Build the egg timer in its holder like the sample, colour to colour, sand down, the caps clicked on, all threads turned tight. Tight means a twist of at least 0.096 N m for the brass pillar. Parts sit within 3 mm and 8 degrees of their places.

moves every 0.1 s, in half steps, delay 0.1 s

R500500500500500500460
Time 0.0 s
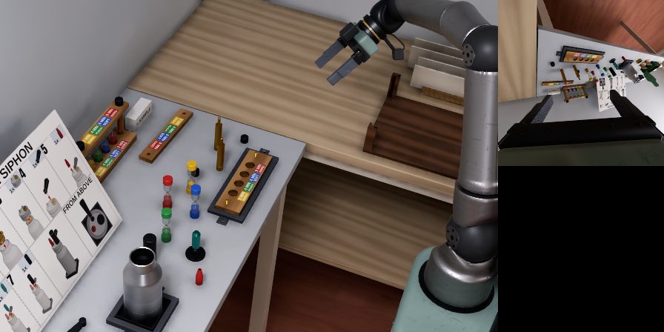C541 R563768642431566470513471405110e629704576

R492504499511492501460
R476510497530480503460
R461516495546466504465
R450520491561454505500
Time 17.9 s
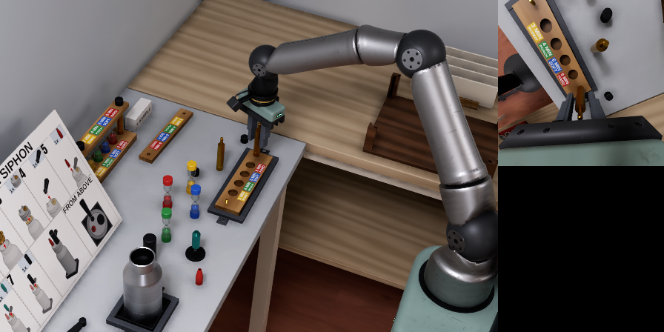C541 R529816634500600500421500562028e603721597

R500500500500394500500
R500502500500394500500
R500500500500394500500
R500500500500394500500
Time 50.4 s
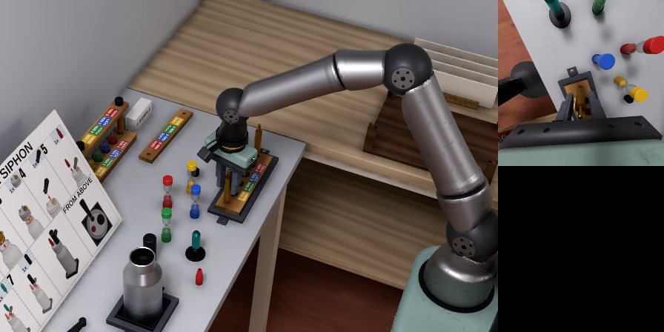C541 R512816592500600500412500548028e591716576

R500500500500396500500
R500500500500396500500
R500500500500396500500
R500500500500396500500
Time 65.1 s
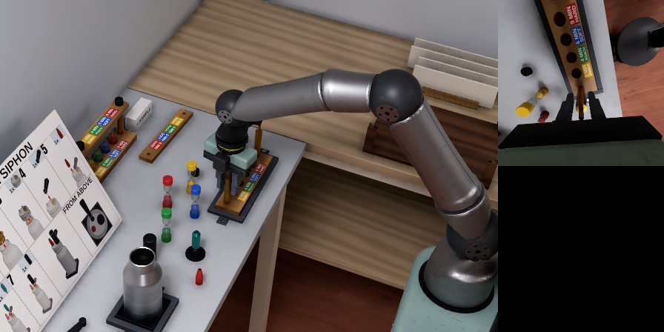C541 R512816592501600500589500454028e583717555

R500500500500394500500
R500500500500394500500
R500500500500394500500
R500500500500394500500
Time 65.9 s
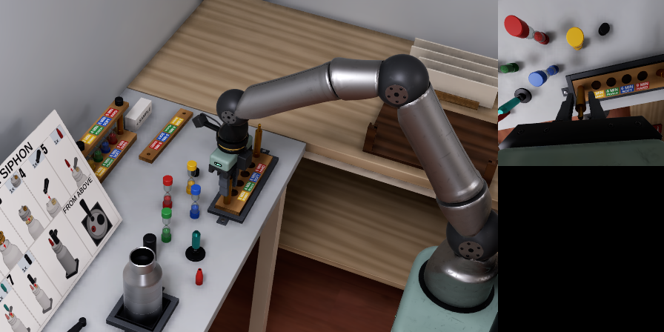C541 R512816592500600500540500592028e588716566

R500500500500394500500
R500500500500394500500
R500500500500392500500
R500500500500394500500
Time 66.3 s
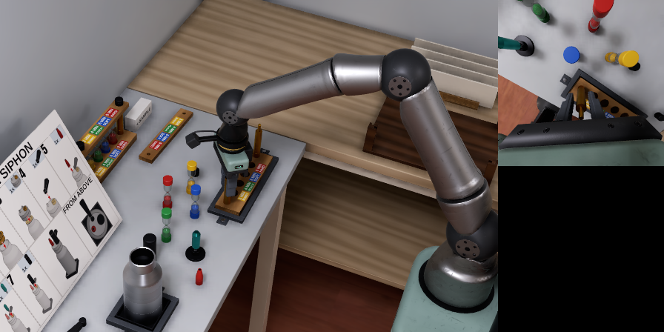C541 R512816592500600500460500592028e590716571

R500500500500394500500
R500500500500392500500
R501500501500392500500
R500500500500394500500
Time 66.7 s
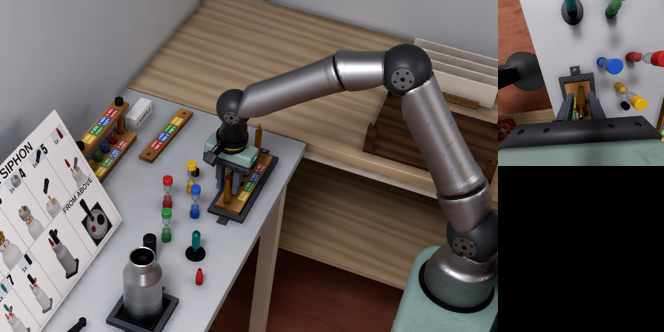C541 R512816592500600500406500533028e591717576

R500500500500394500500
R500500500500394500500
R500500500500394500500
R500502500500394500500
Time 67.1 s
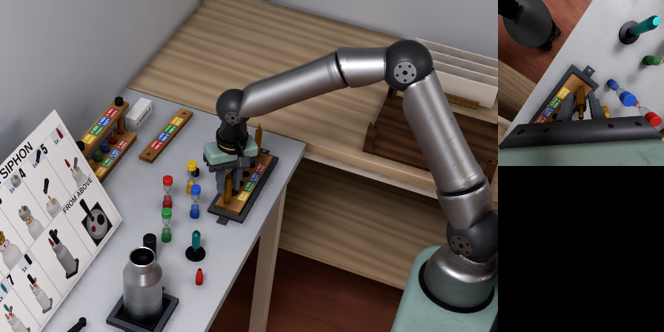C541 R512816592500600500411500454028e593718582

R500502500500394500500
R500500500500402500500
R500500500500442500500
hold
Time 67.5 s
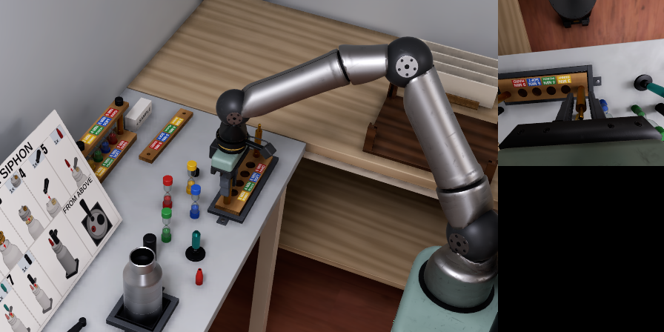C541 R512816592500600500471500404028e594721589

hold
hold
R500500500500500500473
hold
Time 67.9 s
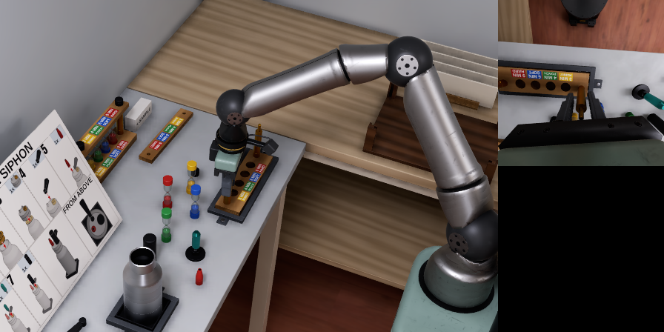C541 R512817592500600500478500402028e595721589

hold
hold
R500500500500510500500
R500500500500550500500
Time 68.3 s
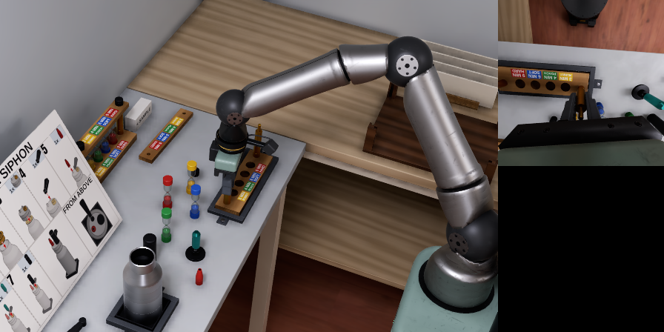C541 R512816592500600500477500403017e595721589

R500500500500590500500
R500500500500604500500
R500500500500606500500
R500500500500608500500
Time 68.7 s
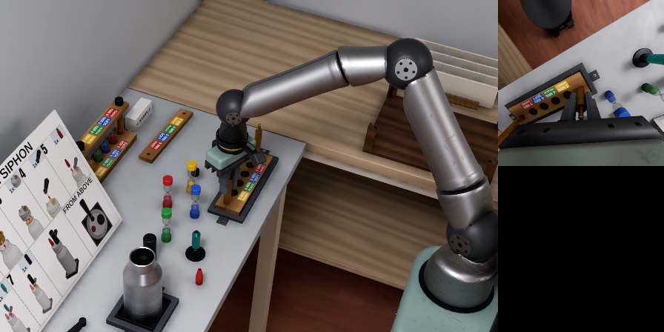C541 R512817592500600500423500437017e593719585

R500500500500608500500
R500500500500606500500
R500500500500606500500
R500500500500608500500
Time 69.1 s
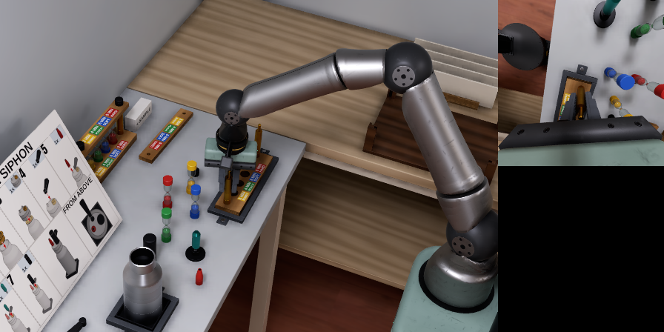C541 R512817592500600500401500513017e592717578

R500500500500606500500
R500500500500606500500
R500500500500608500500
R500500500500608500500
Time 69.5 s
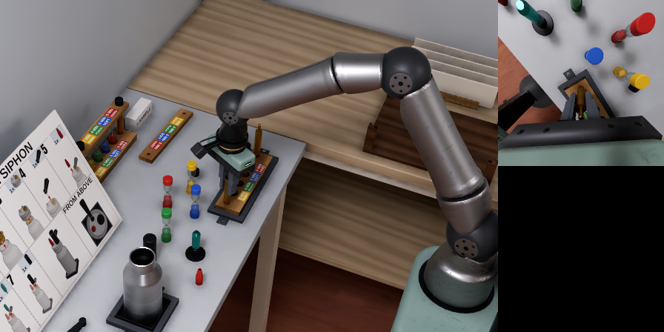C541 R512817592500600500442500582017e590716573

R500500500500606500500
R500500500500606500500
R500500500500606500500
R500500500500606500500
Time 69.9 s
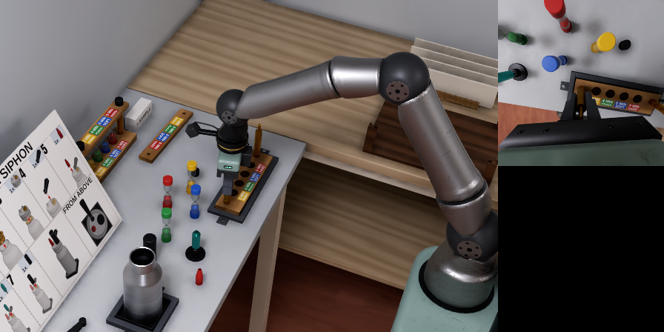C541 R512817592500600500520500598017e588716567

R500500500500608500500
R500500500500608500500
R500500500500608500500
R500500500500606500500
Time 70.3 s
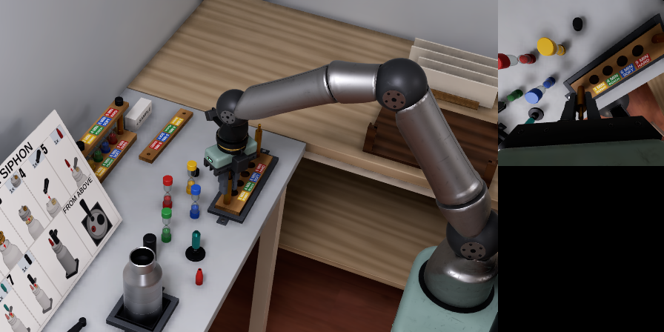C541 R512817592500600500585500552017e586716562

R500502500500606500500
R500502500500608500500
R500502500500606500500
R500502500500606500500
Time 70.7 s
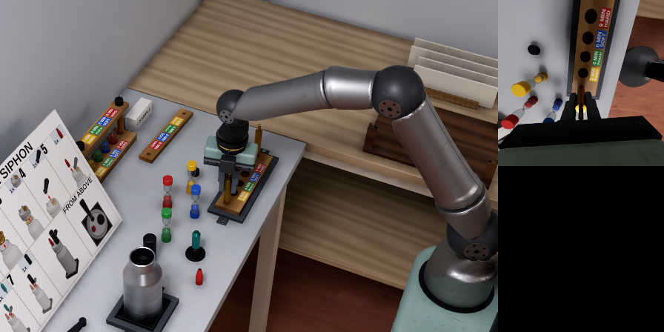C541 R512817592500600500596500473017e584716556

R500502500500608500500
R500502500500608500500
R500502500500606500500
R500502500500606500500
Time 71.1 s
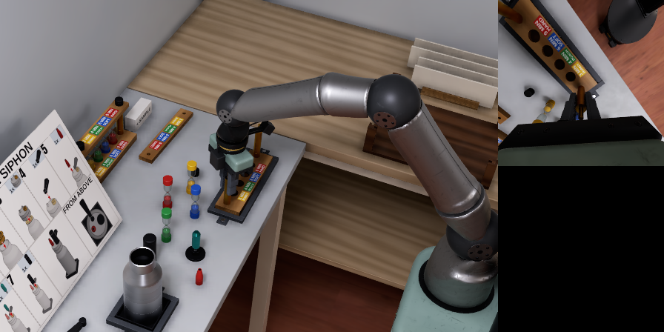C541 R512817592500600500546500411017e582717551

R500502500500606500500
R500502500500608500500
R500502500500596500500
R500502500500556500500e487510477
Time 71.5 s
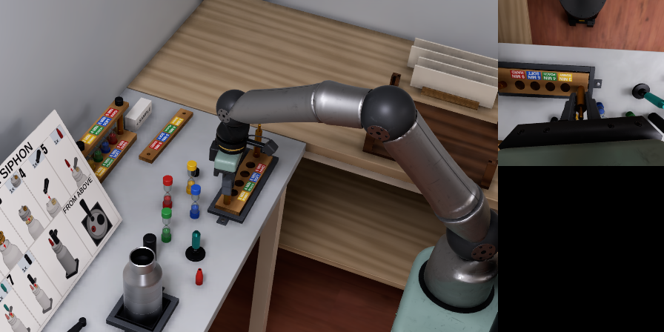C541 R512817592500600500468500405017e579719545

R500502500500518500500
hold
hold
R500502500500500500511
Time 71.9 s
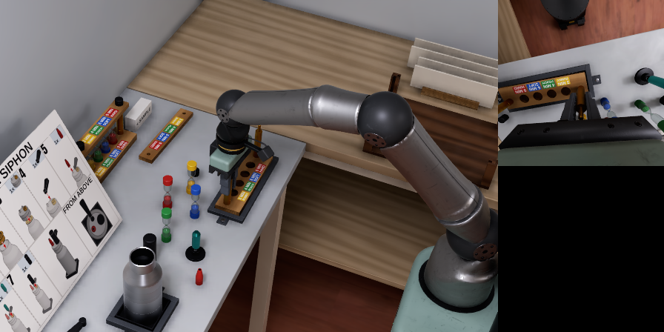C541 R512817592500600500453500412017e577720542

hold
hold
hold
R501498501500488500500
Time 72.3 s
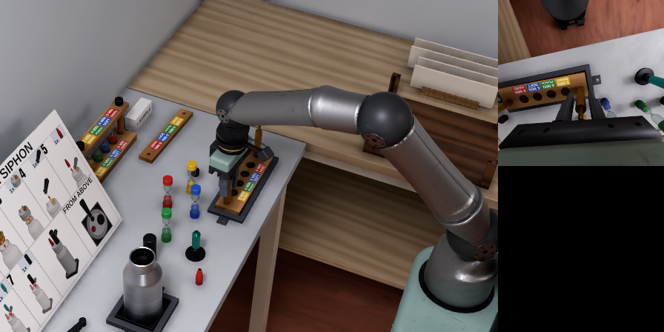C541 R512817592500600500453500412028e577721542

R500500500500450500500
R500500500500412500500
R500500500500396500500
R500498500500394500500
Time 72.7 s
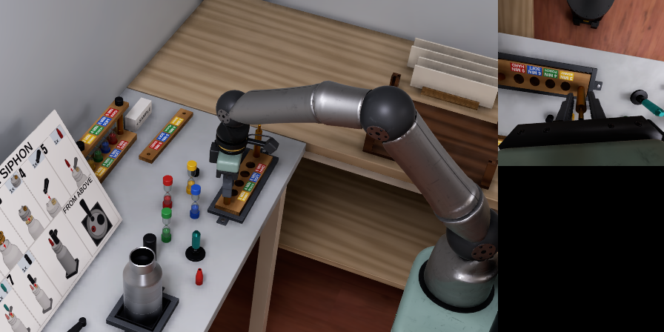C541 R512817592500600500497500400028e579719545

R500500500500392500500
R499500501500392500500
R500500500499394499500
R500500500499394499500
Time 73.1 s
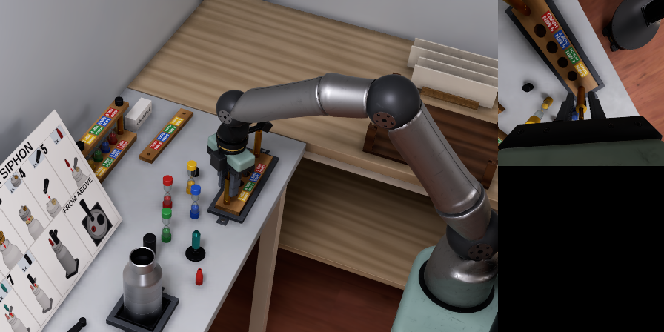C541 R512817592500600500571500430028e581717551

R500500500499394501500
R500500500499394501500
R500500500500392500500
R499500499500392500500
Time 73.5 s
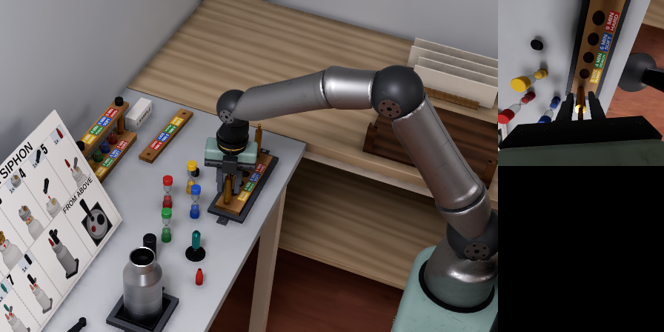C541 R512817592500600500600500504028e584716557

R500500500500394500500
R500500500500394500500
R500500500500394500500
R500500500500394500500
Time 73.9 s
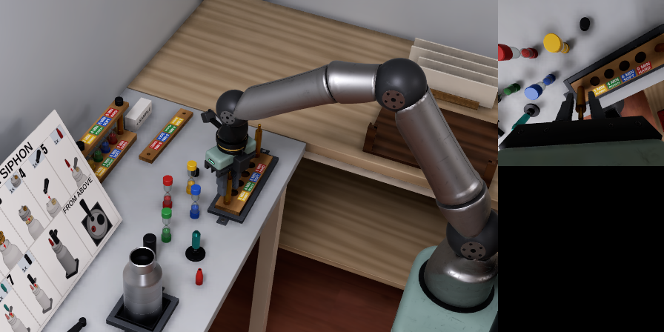C541 R512817592500600500565500576028e586716562

R500500500500394500500
R500500500500392500500
R500500500500392500500
R500500500500394500500
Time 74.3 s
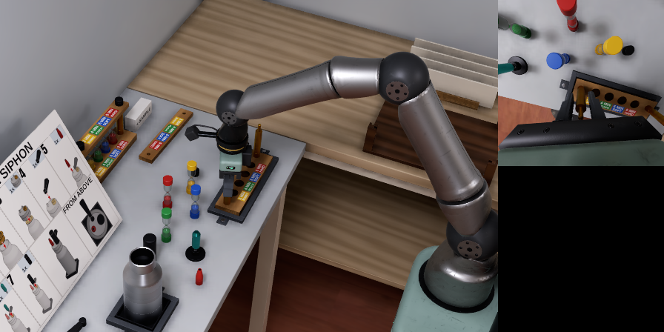C541 R512817592500600500489500599028e588716567

R500500500500394500500
R500500500500394500500
R500500500500394500500
R500500500500392500500
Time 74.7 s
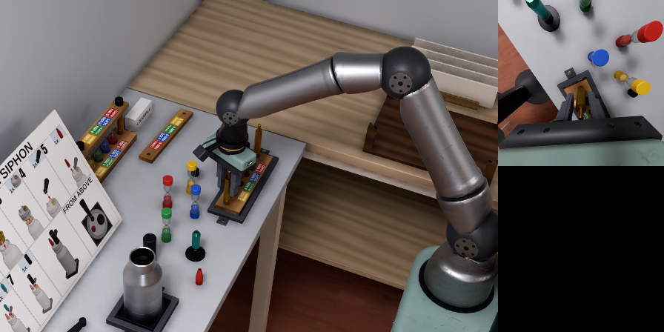C541 R512817592500600500420500560028e590716572

R500500500500392500500
R500500500500394500500
R500500500500394500500
R501500501500394500500
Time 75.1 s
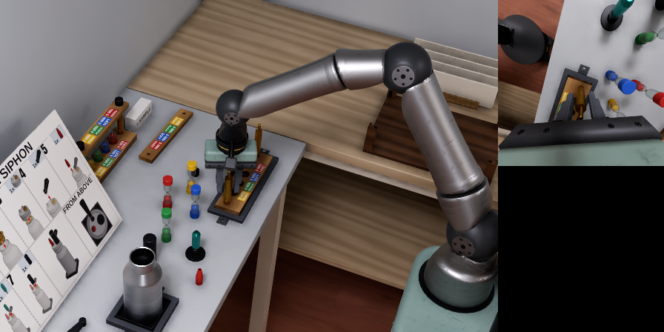C541 R512817592500600500402500483028e591717578

R500500500500394500500
R500500500500392500500
R500500500500392500500
R500500500500404500500
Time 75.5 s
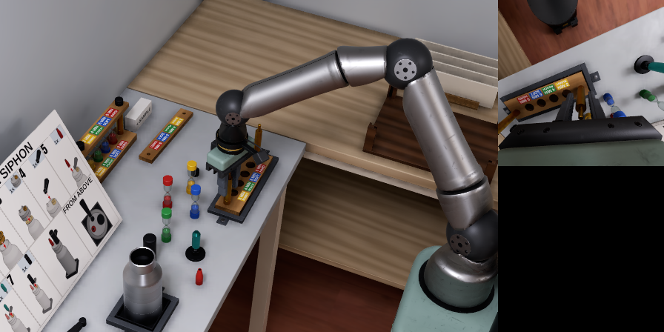C541 R512817592500600500446500416028e593719584

R500500500500444500500
R500502500500482500500
hold
hold
